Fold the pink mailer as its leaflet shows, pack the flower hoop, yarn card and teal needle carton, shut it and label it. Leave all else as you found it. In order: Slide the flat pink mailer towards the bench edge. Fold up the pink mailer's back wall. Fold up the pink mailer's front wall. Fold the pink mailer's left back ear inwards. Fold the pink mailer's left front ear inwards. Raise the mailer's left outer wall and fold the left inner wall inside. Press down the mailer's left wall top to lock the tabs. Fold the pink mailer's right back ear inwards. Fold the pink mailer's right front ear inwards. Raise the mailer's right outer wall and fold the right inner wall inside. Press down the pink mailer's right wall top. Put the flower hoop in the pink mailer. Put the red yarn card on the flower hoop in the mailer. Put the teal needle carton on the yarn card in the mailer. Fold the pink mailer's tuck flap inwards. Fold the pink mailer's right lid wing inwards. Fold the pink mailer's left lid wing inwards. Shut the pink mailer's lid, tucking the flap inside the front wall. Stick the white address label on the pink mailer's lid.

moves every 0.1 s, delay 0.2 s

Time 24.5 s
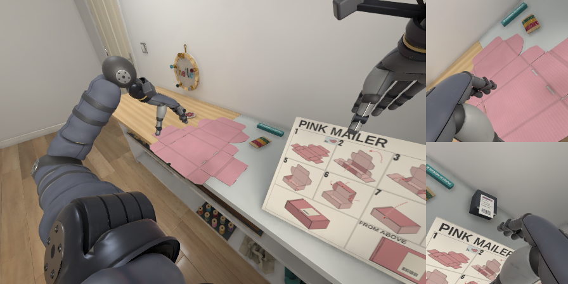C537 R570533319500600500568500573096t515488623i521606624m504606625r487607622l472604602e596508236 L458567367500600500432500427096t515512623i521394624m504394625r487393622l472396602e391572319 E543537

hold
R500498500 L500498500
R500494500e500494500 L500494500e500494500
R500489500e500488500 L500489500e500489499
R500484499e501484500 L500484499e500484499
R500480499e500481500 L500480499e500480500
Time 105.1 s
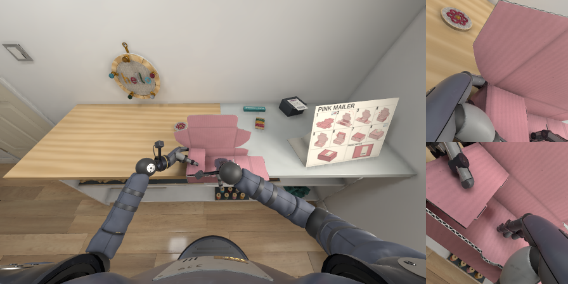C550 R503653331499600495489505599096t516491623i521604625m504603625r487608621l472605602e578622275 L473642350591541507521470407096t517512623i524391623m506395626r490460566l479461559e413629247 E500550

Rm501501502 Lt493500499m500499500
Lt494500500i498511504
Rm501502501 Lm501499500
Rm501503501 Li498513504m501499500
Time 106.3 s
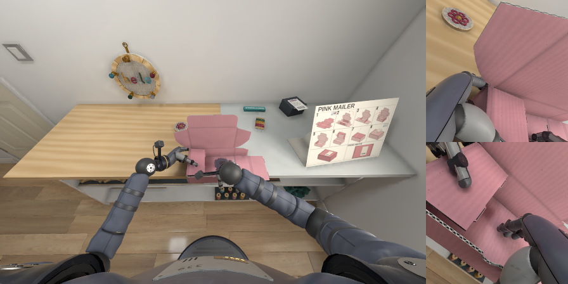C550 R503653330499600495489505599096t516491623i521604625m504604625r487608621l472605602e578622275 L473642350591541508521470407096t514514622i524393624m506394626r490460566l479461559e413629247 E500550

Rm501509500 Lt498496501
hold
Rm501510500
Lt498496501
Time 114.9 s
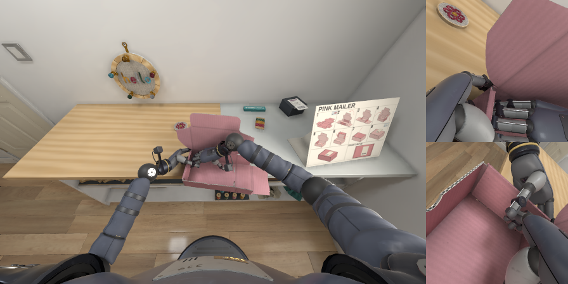C550 R490654341499600501400498509096t515471613i522626611m504621616r488624610l471619590e577608294 L475643349594532509518473405096t515512623i523394624m506394626r490460563l479461559e414630244 E500550

Ri499505496m501514493 Lr500502507
Rm501514492 Lt499501500
Ri499504498 Lr500502508
Ri499503498m500515492
Ri499502498 Lr500501508
Ri499502499m500516491
R492499500i499501500 L511500499500499498500r500501508
R492499501500497498500i499500500m501517490 L511500500500498498500t499498500
R492499502500496498500i499500500 L510500500500497498500
R491499503499495499500i500499500m501518489 L510500501499496498500
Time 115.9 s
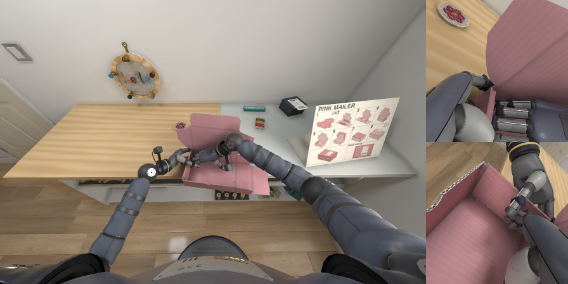C550 R489654341499600501400499508096t515471613i521626611m504620616r487624610l471619590e577608294 L475643350594531510519474405096t515514623i523394624m506394626r490461565l478461559e414630244 E500550

R491499504499495499500i501497501m500519489 L509500502499495499500t499498501
R490499505500494499500i501497502 L509500502500495499500r501500508
R490499504500494499500m500520489 L509500502500496498500t499498501
R490499503499495498500 L509500502500496498500
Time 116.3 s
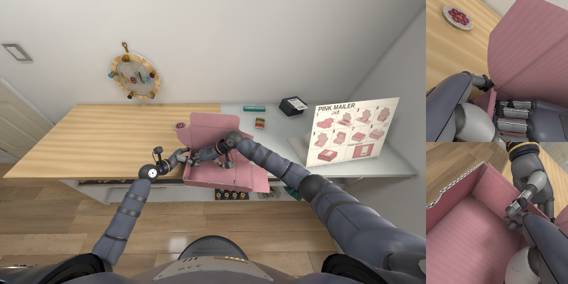C550 R489654343499600500400499503096t515471613i521624612m504620616r487624611l471619590e575607296 L474643351594532515524474407096t515512623i523394624m506394626r490461565l479461559e416631242 E500550

R490499503499495498500i500499501m501521488 L509500502500496498500t499500500
R491499502500495499500m501521488 L510500501500496498500r500500507
R491499501500496499500m501522487 L510500501
Lt499501499
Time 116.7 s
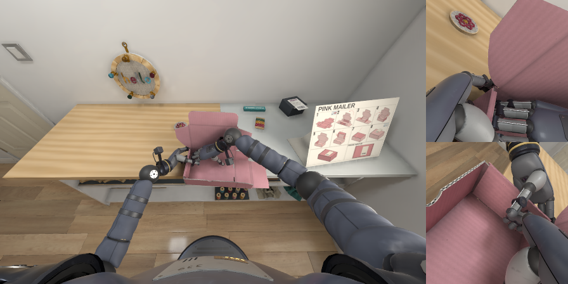C550 R489654346499600500400499498096t515471613i521623613m504620616r487624610l471619590e573606298 L473643352593532520529474408096t515511623i523394624m506394626r491461566l479461559e419631241 E500550

Lr499499507
Rm501522487
hold
hold
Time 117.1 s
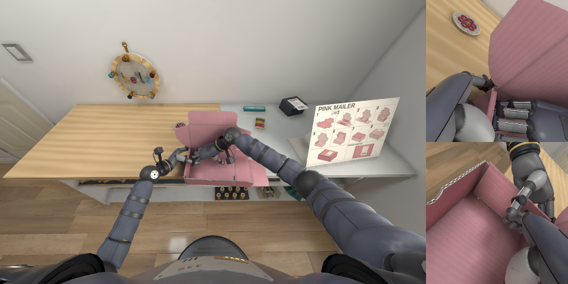C550 R489654346499600501400499496096t515471613i521622614m504622616r487624610l471619590e573606298 L473643352592531522530474408096t514512623i523394624m506394626r490460565l479461559e419632241 E500550

Rm501521486
Rm501521486
hold
Lt501500500
hold
Lr500500506
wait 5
Rm502521485
Lr501501506
L511501499
hold
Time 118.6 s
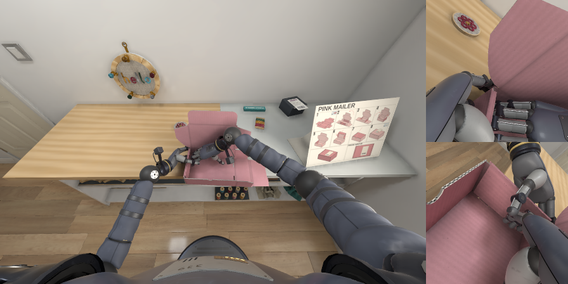C550 R489654346499600501400499496096t515471613i521622614m504623614r487624610l471619590e572606298 L473643352592532522530474408096t516512623i523394624m506394626r490460565l479461559e419632241 E500550

hold
Lr500501507
Lt499501500
Rm501522487
Lt499500500r499501507
hold
Lt500498500
Rm501520487 Lt500498500
Lt500499501
Lt500501500
Lt500501500
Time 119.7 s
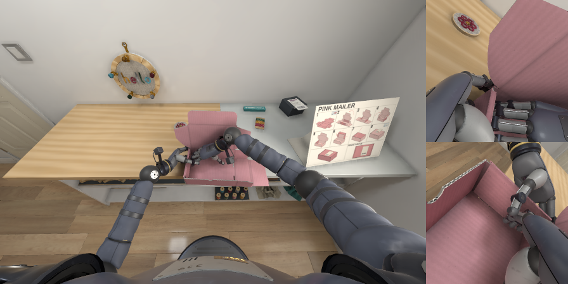C550 R489654346499600501400499496096t515471613i521622614m504624615r487624610l471619590e572606298 L473643352592532522530474408096t515511623i523394624m506394626r490461565l478461559e419632241 E500550

Lr501500507
Rt500499500i500498502m501514493r500499501l501499501
R496498498t500506504i500489507m500494505r500490507l501492508 L504500501t499498501
R505497497t500510507i500487509m500489508r500488508l501490509 L494499502r500501507
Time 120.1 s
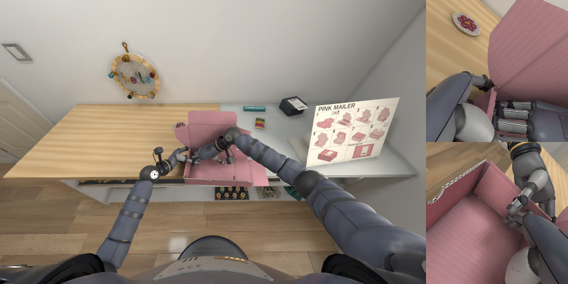C550 R489654346499600501400499496096t515471613i521622614m504623615r487624611l471619590e572606298 L473643352592532522530474408096t516514622i523394624m506394626r490460565l479461559e419632241 E500550

R509485498t500510506i500487508m501486508r500488508l500489509e510491504 L490498504497504497500
R509468500t500507504i500493504m500492504r500495503l500495503 L490498505494510495500t498499500r500500499
R513462499500501500500t500504502i500496502m500493503r500495503l500495503 L492497505493514494500
R521466497500503501500t500505503 L493497504493515495500t500501500r500499496
